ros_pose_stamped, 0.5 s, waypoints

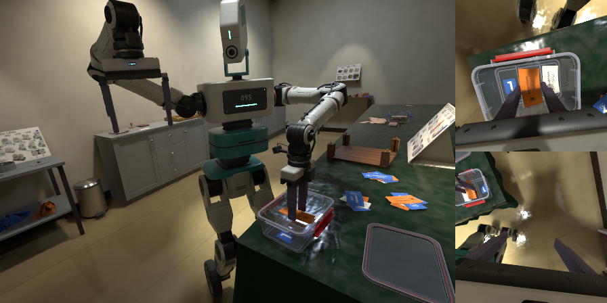R 348 -412 377, 0 0 -100, 0 -100 0, 128. L 488 -4 55, 0 0 -100, -39 92 0, 54. Base. Camera 970 -407 464, -89 33 -30, 37 93 -8
right_pose: {position: {x: 0.3476, y: -0.4125, z: 0.3775}, orientation: {x: 1.000, y: -0.001, z: 0.000, w: 0.000}}
right_gripper: {position: 0.1280}
left_pose: {position: {x: 0.4882, y: -0.0042, z: 0.0553}, orientation: {x: 0.197, y: -0.980, z: 0.001, w: 0.002}}
left_gripper: {position: 0.0543}
base: {forward: 0.0000, left: 0.0000, turn_left: 0.000}

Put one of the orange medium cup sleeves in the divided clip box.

right_pose: {position: {x: 0.3471, y: -0.4125, z: 0.3777}, orientation: {x: 1.000, y: -0.001, z: 0.000, w: 0.000}}
left_pose: {position: {x: 0.4884, y: -0.0035, z: 0.0448}, orientation: {x: 0.197, y: -0.980, z: 0.002, w: 0.000}}
left_gripper: {position: 0.0693}
base: {forward: -0.0001, left: -0.0001, turn_left: 0.000}
